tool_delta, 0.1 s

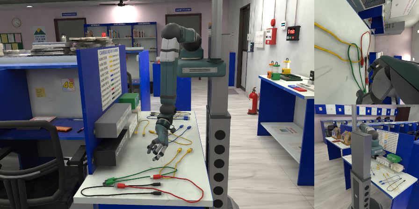R -40 487 1028, -63 75 -22, 32 0 -95, 40, tips 15 9 115, 15 85 116, 6 43 74. Base. Camera 546, -1 24 97, 100 3 0

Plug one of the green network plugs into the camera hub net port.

R501501499500500500501t500500501i499500500m500500500 B531500497
